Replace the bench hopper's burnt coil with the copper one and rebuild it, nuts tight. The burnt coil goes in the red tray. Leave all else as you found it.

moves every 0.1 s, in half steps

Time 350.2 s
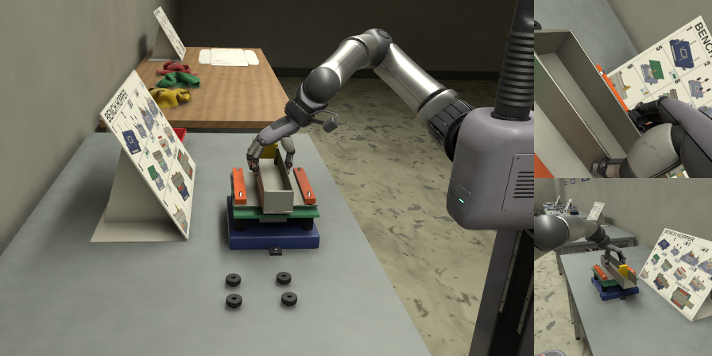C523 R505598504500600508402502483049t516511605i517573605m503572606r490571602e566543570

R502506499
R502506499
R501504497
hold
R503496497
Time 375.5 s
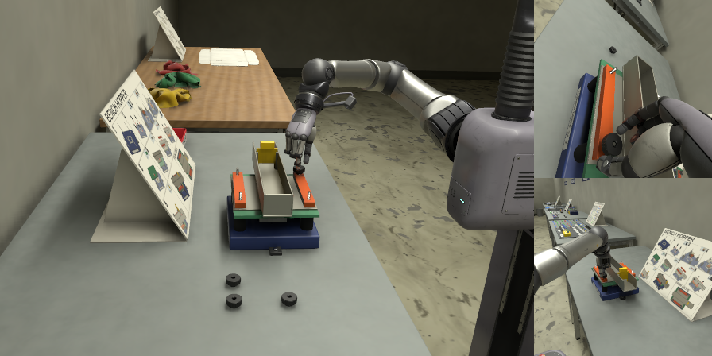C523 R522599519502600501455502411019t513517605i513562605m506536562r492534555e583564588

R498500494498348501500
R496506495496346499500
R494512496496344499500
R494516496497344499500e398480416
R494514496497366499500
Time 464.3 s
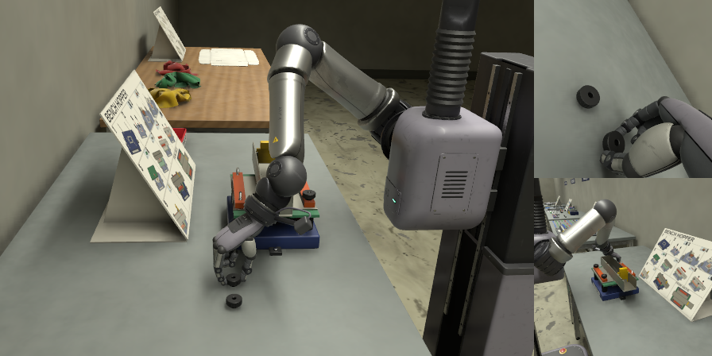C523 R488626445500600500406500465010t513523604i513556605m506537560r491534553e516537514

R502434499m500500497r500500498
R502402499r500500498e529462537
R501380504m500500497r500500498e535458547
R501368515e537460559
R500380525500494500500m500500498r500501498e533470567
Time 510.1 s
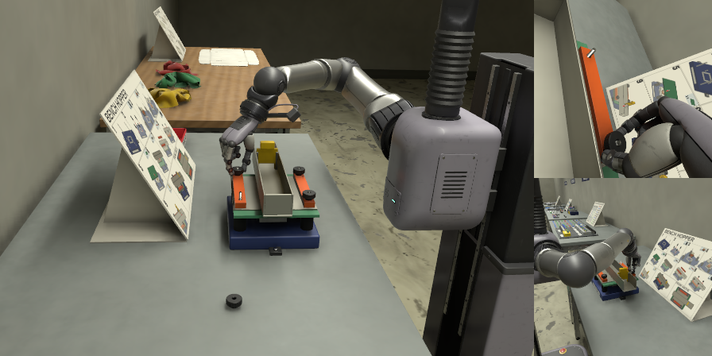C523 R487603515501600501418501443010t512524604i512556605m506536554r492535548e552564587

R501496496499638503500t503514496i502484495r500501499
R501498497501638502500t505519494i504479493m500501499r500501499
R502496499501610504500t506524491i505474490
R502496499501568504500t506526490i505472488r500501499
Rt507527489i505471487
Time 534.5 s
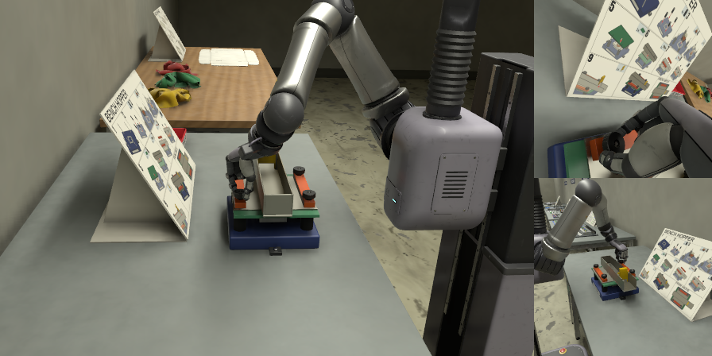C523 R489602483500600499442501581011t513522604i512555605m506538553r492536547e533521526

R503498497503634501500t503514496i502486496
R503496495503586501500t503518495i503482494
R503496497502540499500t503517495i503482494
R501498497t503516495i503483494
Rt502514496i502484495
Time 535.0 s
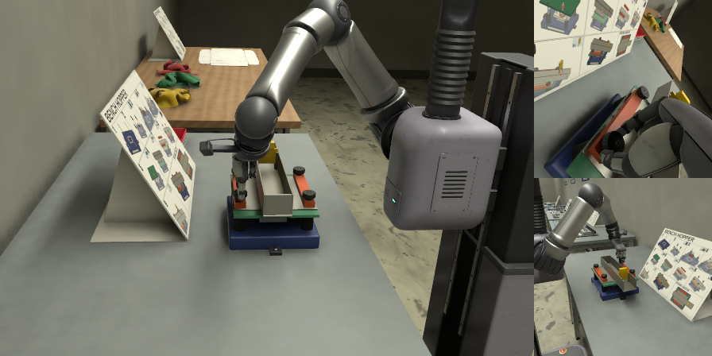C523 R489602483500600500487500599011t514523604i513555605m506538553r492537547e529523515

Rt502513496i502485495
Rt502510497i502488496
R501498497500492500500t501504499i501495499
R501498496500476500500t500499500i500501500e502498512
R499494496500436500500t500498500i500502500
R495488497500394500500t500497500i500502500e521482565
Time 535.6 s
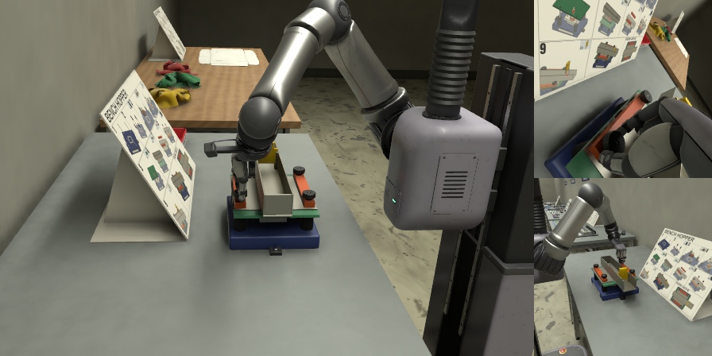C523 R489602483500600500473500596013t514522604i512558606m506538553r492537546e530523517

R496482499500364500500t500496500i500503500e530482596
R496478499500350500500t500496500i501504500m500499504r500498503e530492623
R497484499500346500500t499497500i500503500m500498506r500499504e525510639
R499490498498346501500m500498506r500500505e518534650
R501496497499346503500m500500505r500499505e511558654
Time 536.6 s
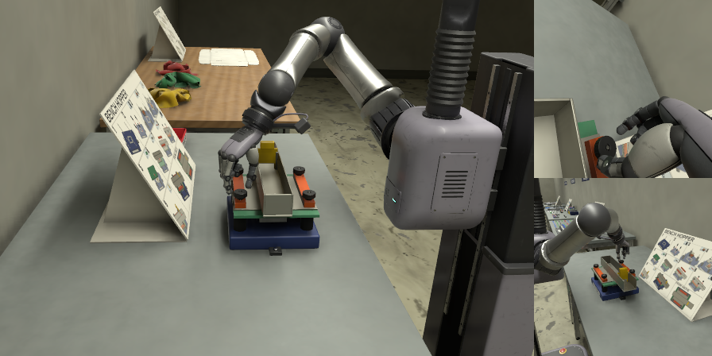C523 R489599483501600500428501431020t513517604i512562606m506537562r492534555e535540566

R497498499501380502500
R498498501500374500500
R499500498500364500500e436568479
R501504497498354501500
R506510498497348499500
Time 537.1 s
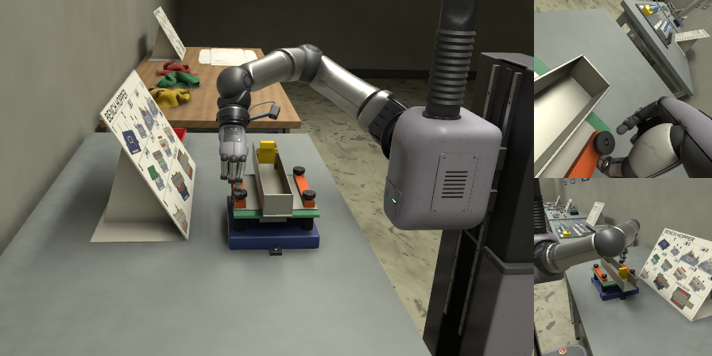C523 R488599483500600502512502401020t513517604i512562606m506537562r492534555e524555566

R508514497497344499500
R509516497497344499500e427528402
R509512495497374499500
R505508496497424499500
R504502499
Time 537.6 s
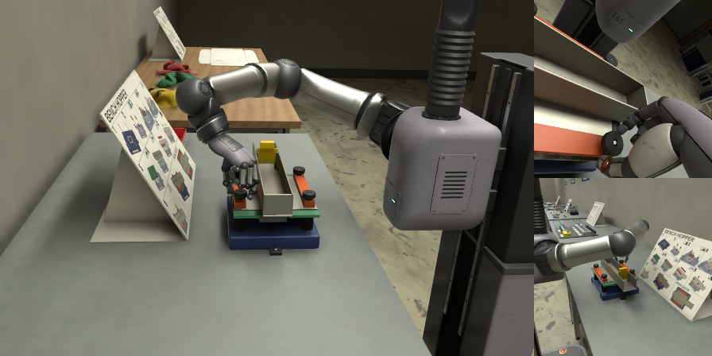C523 R489602483501600500588499453020t513517604i512562606m506537562r492534555e511560550

hold
hold
hold
R501500497503502501500t500504500i500494500
R501500497501506502500
R501498497501512502500t500504500i500494499
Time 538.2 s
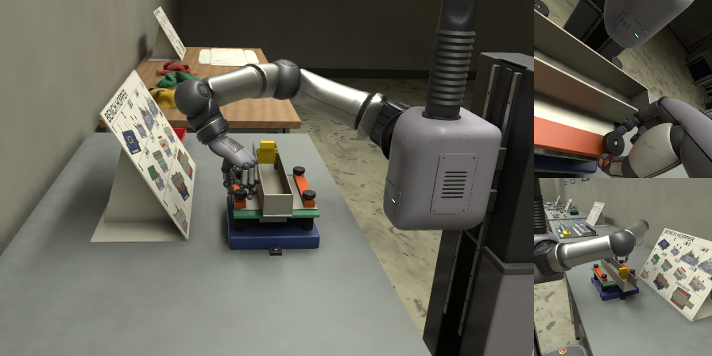C523 R489602483500600500590500456015t513520604i512558606m506537562r492534555e511560549

R502498499500526500500t500504500i500496499
R503498501500564500500i500499500
R503498501500606500500t501508498i502490498
R503498501500638500500t503526491i505473489m500500498r500501498e567486594
R504498499500650500500t506539479i508461476m500500497r500500497
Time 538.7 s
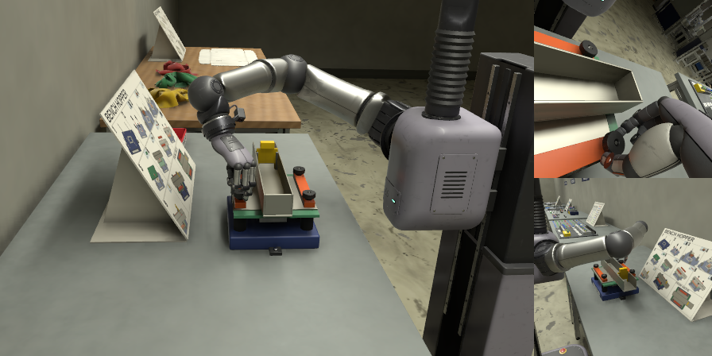C523 R489602483499600501556501417011t511523604i513555605m506537562r492534555e517558560

R504498499498648501500t507536481i508463478
R503498497498642501500t508533484i507466482m500500497r500500498e570458551
R503496497496634501500t508529487i505469485r500500498
R503496497496624501500t508526489i505472487m500500497r500500498e555422501
R503496497496618501500t507520493i504478492r500500498
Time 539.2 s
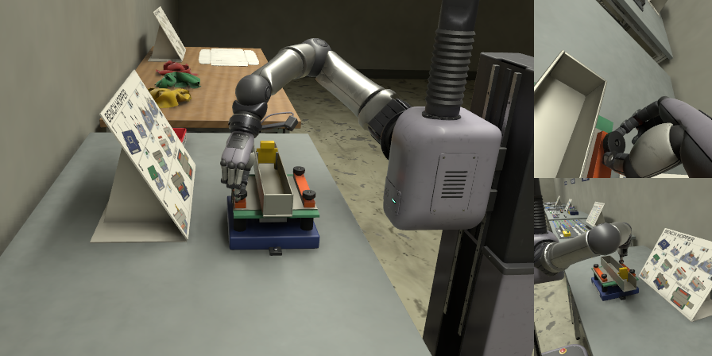C523 R489603483500600501467501405009t510524604i513555605m506537558r492534551e531549569

R503496497498616501500t507515496i502483495m500500497r500500498e535402453
R503498495498616501500t507512497i499485496r500500498
R504498494501620502500t509515496i495483494m500500498r500501498e510412415
R503498495501632502500t509513497i499485495m500500498
R501498497501644502500t508509498i501490497m500501498r500501499
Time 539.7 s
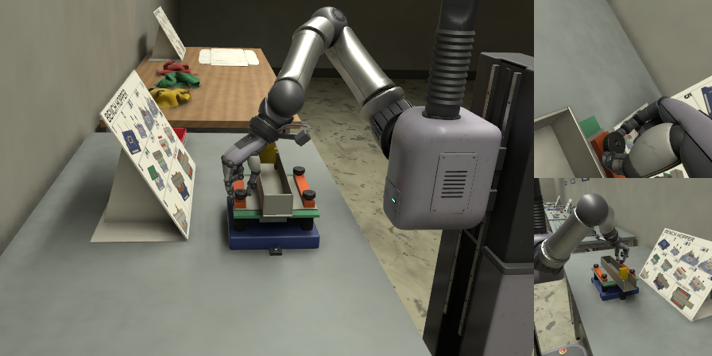C523 R489602483501600500404501471011t512523604i512555606m506537554r492535548e536530556

R501498496501652502500t505507499i501492498r500501499e488436350
R501496496503656503500t503505499i501494498m499500500
R501498496503656503500t501505499m500500502r500501501e477480354
R501498497503656501500m500499502r500500501
R503498497503656501500t501509498i501491498
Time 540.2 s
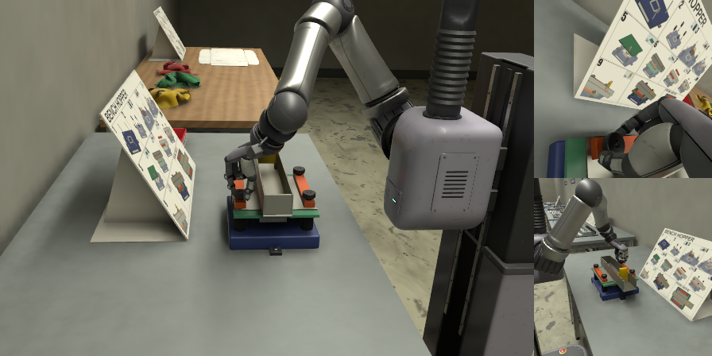C523 R489602483500600499431501573012t514522605i513555605m506537554r492536548e532521526

R503498497503638501500t502514496i502486496
R504498494503592501500t503520493i503480493
Rt503519494i503481493m500501499r500500499
Rt502517495
Rt502516495i503481494r500501499
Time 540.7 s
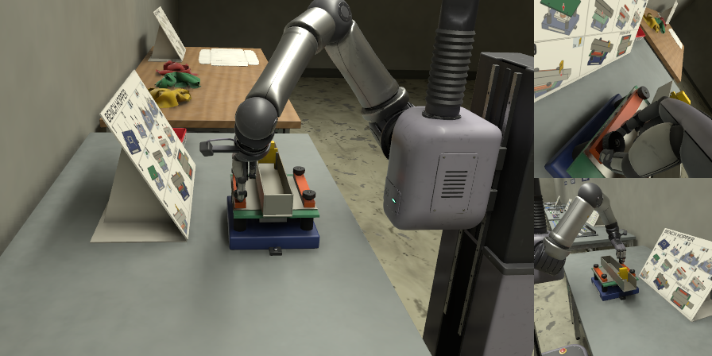C523 R489602483499600500487500599010t514523604i512555605m506538554r492536548e530523514

Rt502515495i503482494m500500499
Rt501513497i502485496
R501498497502492499500t501505499i501493499
R501498497502478499500t500499500i500501500m500500501r500499500
R499494498500440500500t500498500i500501500e513488532
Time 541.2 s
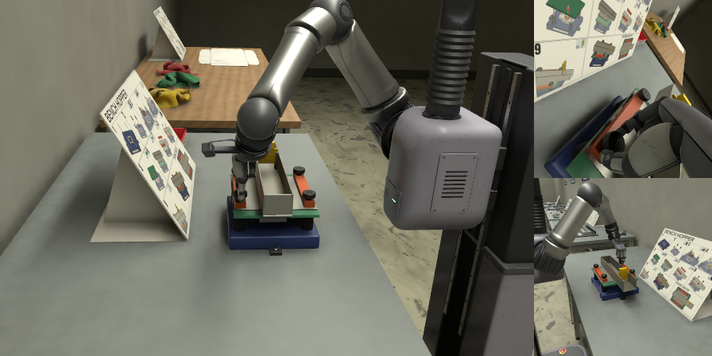C523 R489602483500600500480500598012t514522604i512557606m506538553r492536547e530523514

R497490499499398498500t500497500i500502500
R496484499500366500500t500496500i500503499e530480596
R495480497500352500500t499495500i500504499m500499503r500499503e531490618
R497482497500346500500m500500505r500499504e525508639
R497488499500346500500t499498500m500500505r500499505e519530652
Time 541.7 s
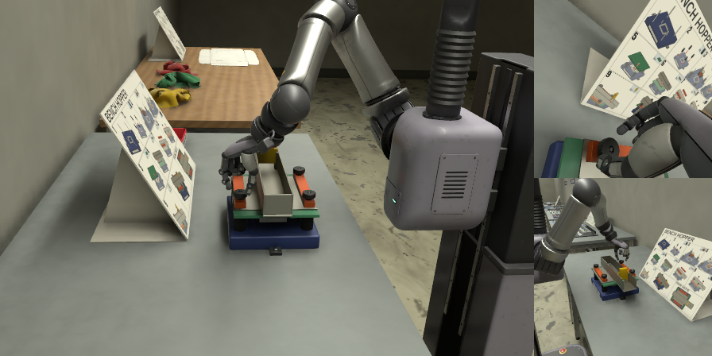C523 R488599483501600500408501539020t513517604i512562605m506537557r492534550e535520533

R501494497500346500500m500500505r500499505e511552654
R502498499498350501500r500499504
R502500499499358503500i500499500m499499503r500500503
R500500500499368503500e493592606
R499498498499376503500e479602583
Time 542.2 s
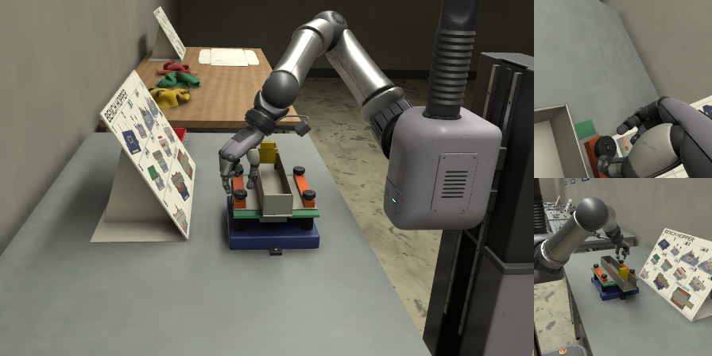C523 R489599483501600500420501440020t513517604i512562605m505536562r492534555e536534562

R497498499499380503500
R497500499498382501500
R498500501500376500500
R499500498500366500500e439570487
R501502497498356501500
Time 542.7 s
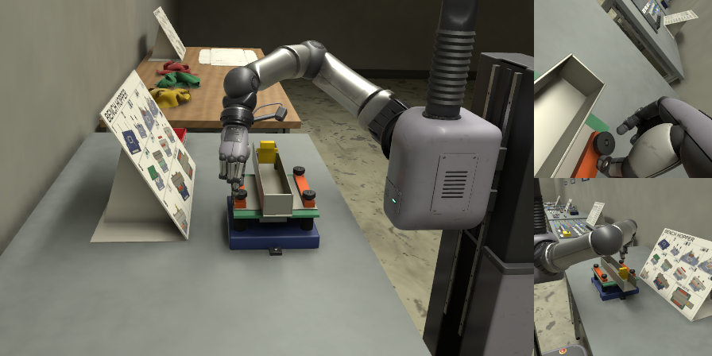C523 R488599483500600502497502400020t513517604i512562605m505536562r492534555e528552568

R505508496496348501500
R508514497496346499500
R509516497497344499500e426530404
R508514497497366499500
R506508498500414500500
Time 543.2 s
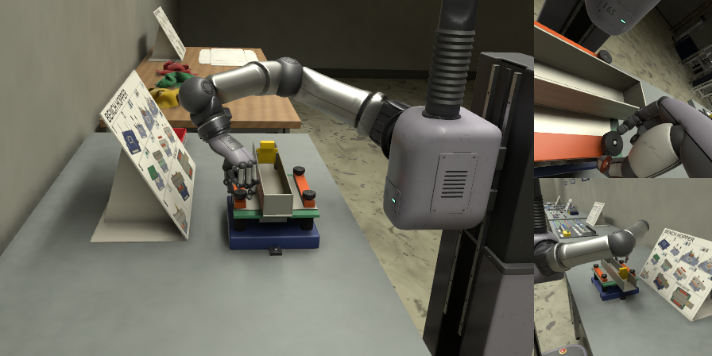C523 R489602483500600499585499448020t513517604i512562605m505536562r492534555e513559553

R504502499500458500500
hold
hold
R501500497
Rt499503500i500497500
R501502497501504502500t499505500i500496500
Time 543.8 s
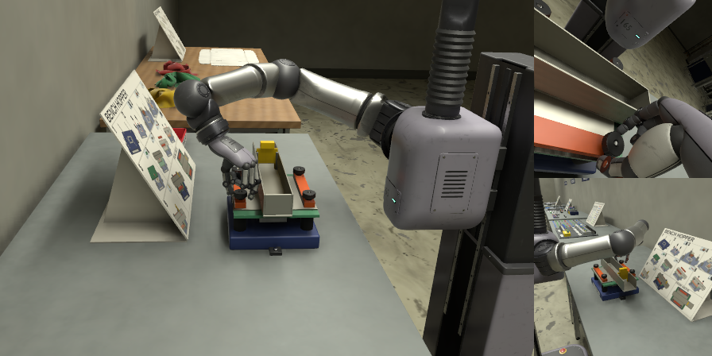C523 R489602483500600500590499457019t513517604i512561605m505536562r492534555e511560549

R501502497501508502500i501496500
R502502499500514500500t500504500i500496500
R502500499500522500500t500504500i500496500
R502498499500560500500t501510498i501490498m500500499r500500499
R502498499502602499500t504529488i505473488m500500498r500500498
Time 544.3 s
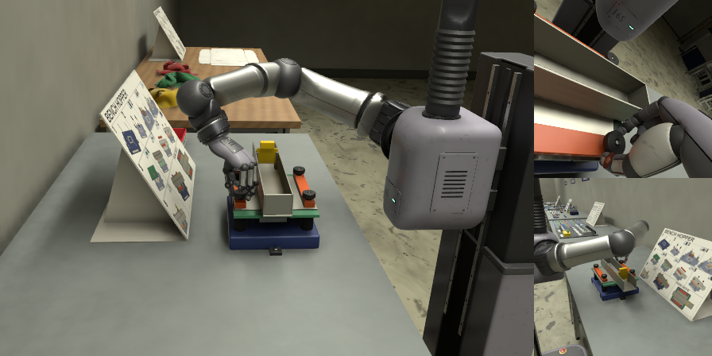C523 R489603483500600500583500444011t512522604i513556605m505536562r492534555e512560552

R504498501500636500500t507543475i508460474m501500497e564488592
R504498499500648500500t507540477i508462477r500500498
R504496499498648501500t507539479i508463479m500500497r500500498
R503496497498642501500t507535483i506466482r500500498
R503496495496634501500t507530486i505470485m500500497r500500498
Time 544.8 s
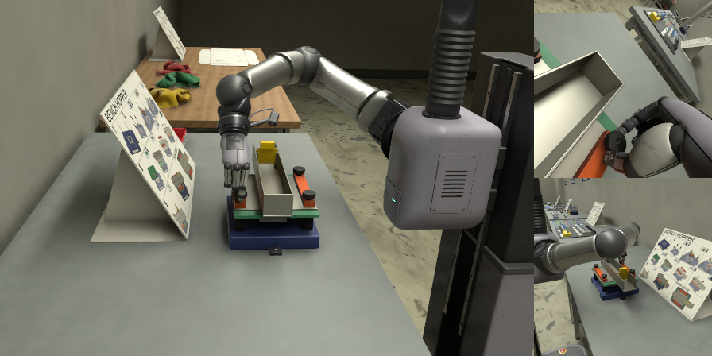C523 R489603483500600502497502400008t510525604i513555605m505536558r492534552e526554568

R503498495496624501500t507524490i504476490r500500498
R503498495498618501500t506517494i502483494m500500497r500500498e545412477
R503498495498616501500t505512497i501488497r500500498
R503496495501616502500t504511497i501490497m500500498r500500498
R503496497501618502500t505513497i502488497m500501498r500501498e514412415
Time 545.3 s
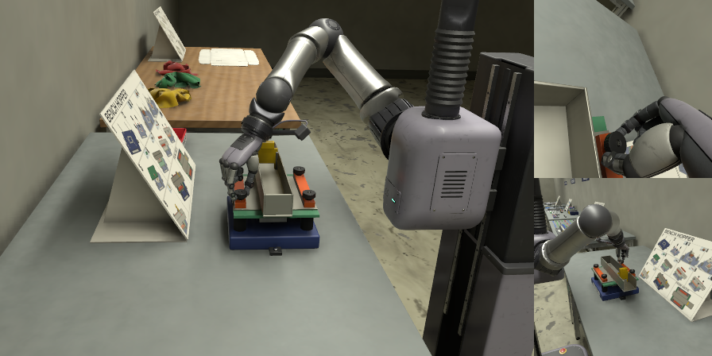C523 R489603483501600500422501438010t511523604i512556605m505536554r492534549e535536563

R501498497501630502500t505514496i502487496
R501498497501644502500t505520494i503481494m500501499
R499496496503652503500t506523492i504477491r500501499e489436348
R499496496503656503500i504476491m500501500
R499498496503656503500i504477491e479480353
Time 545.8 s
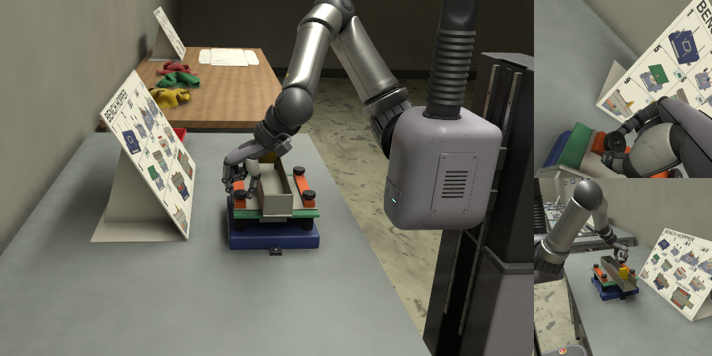C523 R489603483502600499403502523010t512524604i512556605m505537553r492535547e535521537

R501498496503656503500t505522492i504479492
R501498496503656501500t504521493i503481493
R503498495502640499500t504519494i503483494
R503496495502596499500t504518494i502484494
Rt504516495i503485495
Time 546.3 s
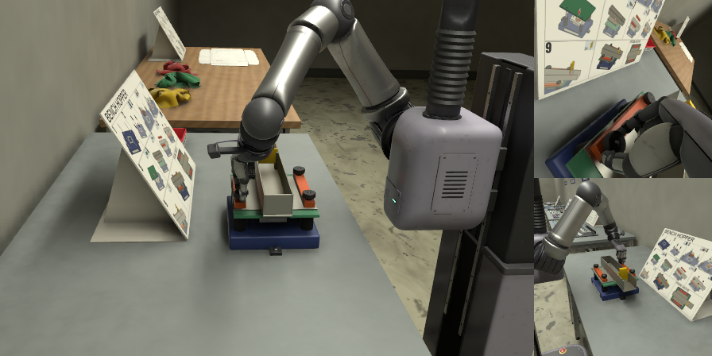C523 R489603483500600499480501598010t512524604i512556605m505538553r492536547e531522515

hold
Rt503518494i503481494
Rt503521493i503478492
R499498498i503479492
R499498498500492500500t501509497i502490497
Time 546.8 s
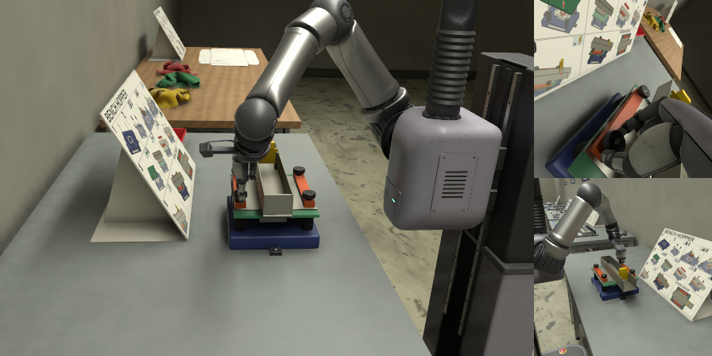C523 R490603483500600500487500599010t513524604i512556605m505538553r492536547e530523513

R499498498500480500500t500499500i501500500
R499494498500446500500t500498500i500502500e511488528
R497490499500404500500t500497500i500503500
R496484499500368500500t500496500i500503500e530480589
R496480499500352500500e530488616
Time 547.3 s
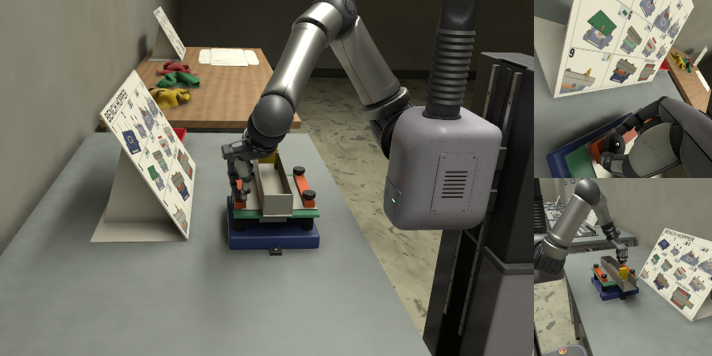C523 R489602483500600500444501583016t513521604i513560605m505538553r492536547e534520521

R496482499501346502500t500497500e525504637
R499490498501346502500t500498500m500500501r500500501e518526650
R501496497501346502500m500499504r500499504e511548654
R501498497500350500500t500499500m500498506
R502498499500358500500m500499506r500499505
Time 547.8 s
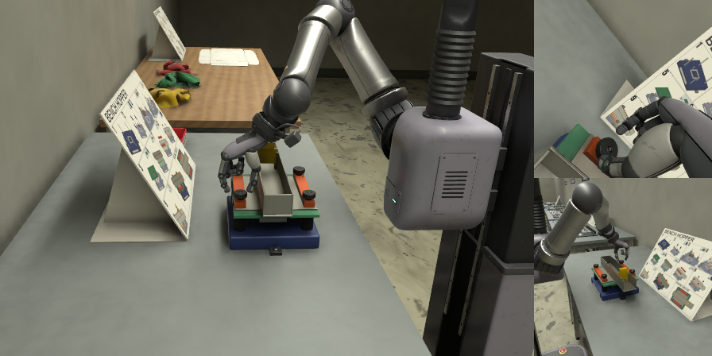C523 R488600483501600500400501497019t512518604i513561605m505537555r492535549e537525551

R500500500498368501500m500500505r500499504e492592610
R499498498499376503500m500500504r500499504e477604590
R497498499499380503500
R497498499499380503500
R498500501498376501500
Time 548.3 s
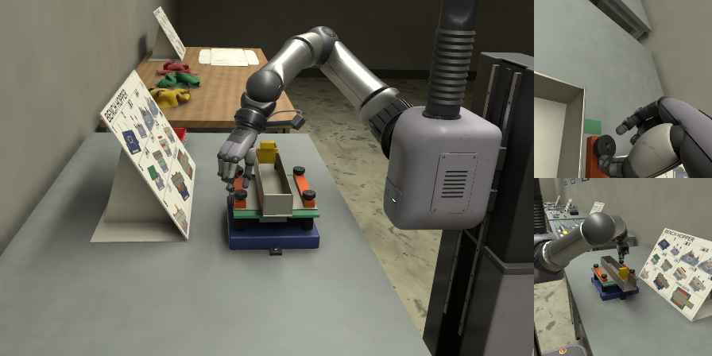C523 R488600483501600501450501413018t512517604i513561605m505536562r492534555e532545568

R500500500498366501500
R501502497498356501500e429564465
R505508496498350501500
R507514496497346499500
R508516497497344499500
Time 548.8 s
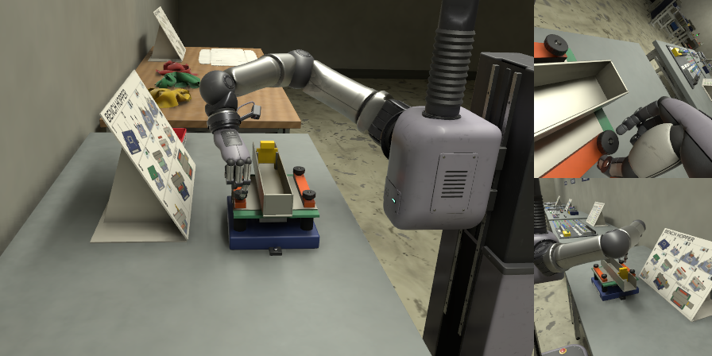C523 R488601483500600501537501407018t512517604i513561605m505536562r492534555e519557561

R508514497497362499500
R506508498497408499500
hold
R504500499
hold
